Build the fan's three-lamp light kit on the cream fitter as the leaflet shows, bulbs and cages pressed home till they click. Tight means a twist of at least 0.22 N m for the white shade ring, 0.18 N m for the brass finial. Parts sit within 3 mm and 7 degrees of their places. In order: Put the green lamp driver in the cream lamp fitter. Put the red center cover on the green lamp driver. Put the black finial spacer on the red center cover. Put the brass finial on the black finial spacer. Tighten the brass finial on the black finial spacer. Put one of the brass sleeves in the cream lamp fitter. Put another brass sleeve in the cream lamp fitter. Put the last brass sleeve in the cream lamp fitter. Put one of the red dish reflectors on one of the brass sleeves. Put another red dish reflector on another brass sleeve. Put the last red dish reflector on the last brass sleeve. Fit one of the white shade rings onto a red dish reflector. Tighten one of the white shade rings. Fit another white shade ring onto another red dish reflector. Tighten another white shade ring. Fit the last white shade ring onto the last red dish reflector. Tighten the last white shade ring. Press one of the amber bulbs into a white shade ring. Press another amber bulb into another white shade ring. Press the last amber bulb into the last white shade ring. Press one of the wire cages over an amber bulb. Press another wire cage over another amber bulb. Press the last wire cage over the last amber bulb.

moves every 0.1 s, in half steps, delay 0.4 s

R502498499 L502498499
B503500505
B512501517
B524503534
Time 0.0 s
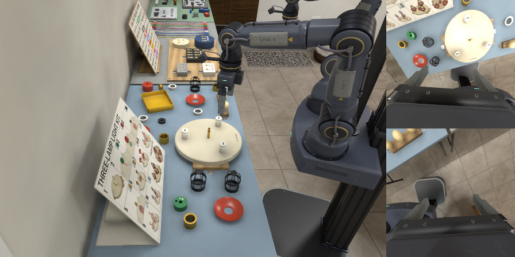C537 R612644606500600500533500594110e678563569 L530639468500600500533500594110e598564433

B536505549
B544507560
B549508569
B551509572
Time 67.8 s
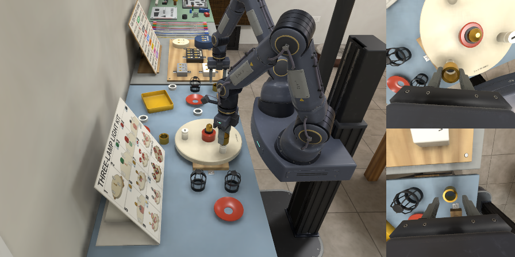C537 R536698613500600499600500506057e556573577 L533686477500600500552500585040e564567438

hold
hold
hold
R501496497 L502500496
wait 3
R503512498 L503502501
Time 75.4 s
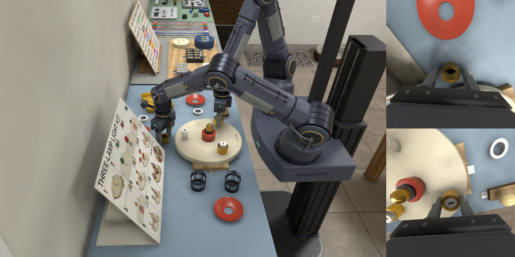C537 R532697519500600500515500599041e561566536 L474709502500600500552500585058e525606462

hold
hold
R502500499500500500515 L500498500500500500471
hold
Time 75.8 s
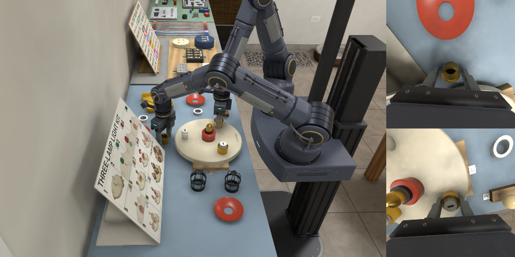C537 R532699519500600500515500599041e558568534 L474709502500600500552500585058e525606462

hold
hold
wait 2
R503486501 L502488499
R503462501 L502466499
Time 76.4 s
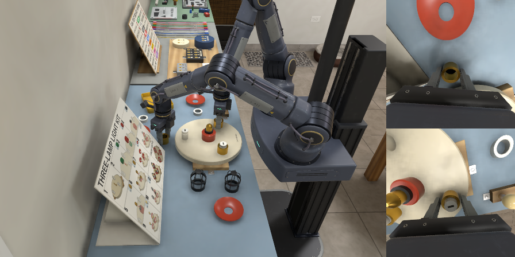C537 R532699519500600500515500599056e558568534 L474709502500600500552500585041e525606462

R498436508500494500500 L504438499
R493414522500488500500 L509414499
R483424546500482500500 L524408496
R471454575500480500500 L542408491
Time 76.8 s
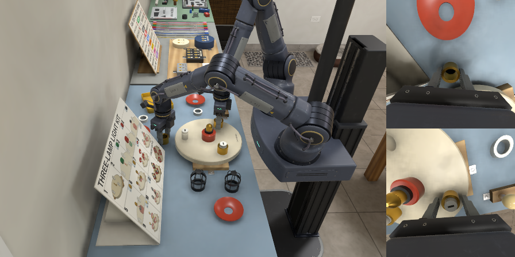C537 R532698519500600500515500599056e559567535 L474708502500600500552500585041e525606462

R463492595502480499500 L562428484
R462518604502480499500 L577452482
R460532602501480502500 L579480480
R460538602501478502500 L568502483
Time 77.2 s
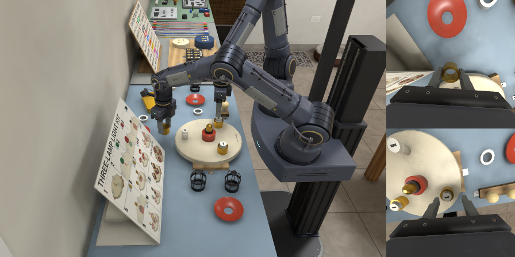C537 R530683524500600500507500600056e570562549 L476693502500600501552500585041e530596459

R463538598501478502500 L545516489499498498500
R461540599503480501500 L524522493
R463540598501480502500 L511518498
R465540594500480500500
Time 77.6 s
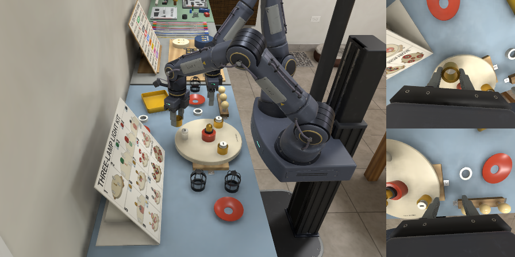C537 R522685545500600500492500600056e567563559 L490682498499600500552500585041e540583453

R468538585500478500500
R474536568501478502500
R482530548501480502500
R489524529501480502500
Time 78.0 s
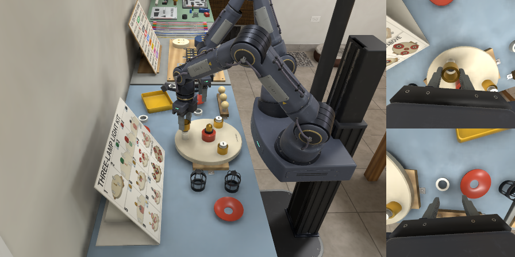C537 R514694565500600500477500597056e557569566 L496686497500600500551500586041e542582452

R496516515501484502500
hold
R502500499
hold
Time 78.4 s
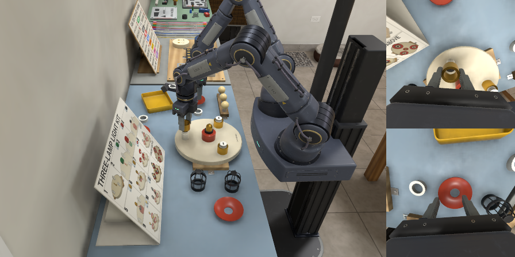C537 R509702581500600500463500593056e549576574 L496686497500600500551500586041e542582452

hold
R502498499500500500540
R502498499500500500540
R502498499500500500540
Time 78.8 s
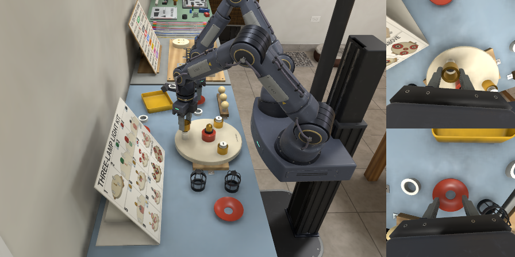C537 R508704583500600500456500590056e548578576 L496686497500600500551500586041e542582453

R502498499500500500540
R502498499500500500540
R502498499500500500540
R503498498500500500529
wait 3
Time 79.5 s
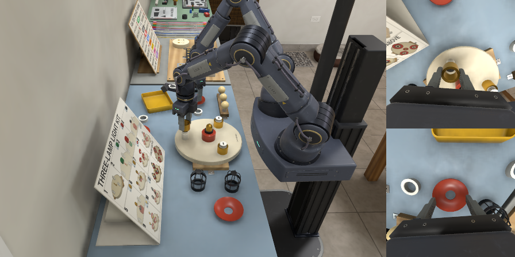C537 R508704583500600500456500590081e548578576 L496686497500600500551500586041e542582453

R502508499 L503500498
R502524499 L503502498
R502530499 L501506497
R500522500 L501508497
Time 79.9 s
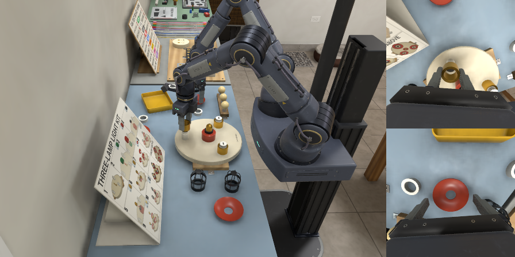C537 R508704583500600500456500590110e548578576 L496686497500600500551500586041e542582453

R502510499 L502508499
L502510499
L502516499
L502522499
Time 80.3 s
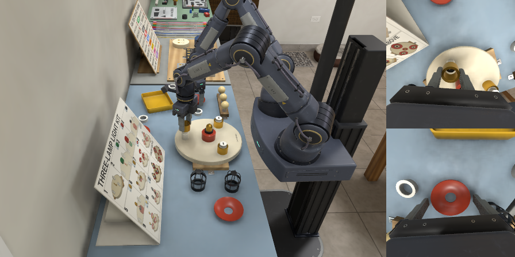C537 R508709583500600500456500590110e545580576 L496687497500600500551500586041e542582453

L503528498
L503532498
L502532499
L502524499
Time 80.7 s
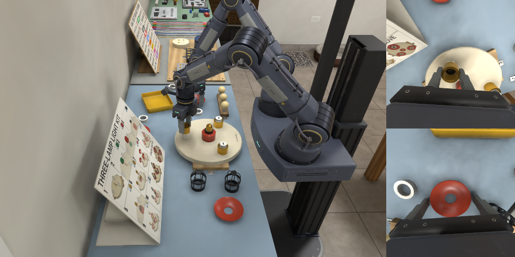C537 R508710583500600500456500590110e544581577 L496690497500600500551500586041e540583453

L502516499
L503510498
hold
L502500499
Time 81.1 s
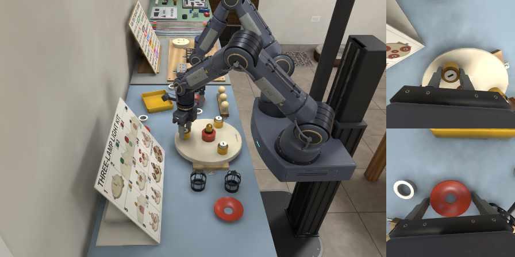C537 R508710583500600500456500590110e544581577 L496697497500600500551500586041e538586455

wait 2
R502498499500500500477 L502500499500500500540
L502500499500500500540
L502500499500500500540
L502500499501500502540
L502500499501500502540
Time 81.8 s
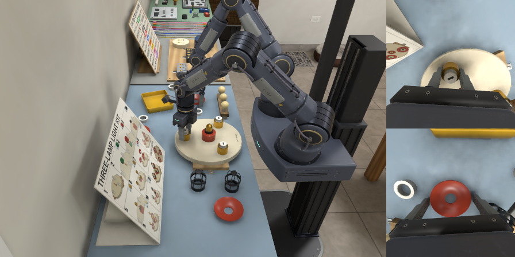C537 R508710583500600500456500590110e544581577 L496699497500600500551500586041e537587456

L502498499500500500538
hold
hold
hold
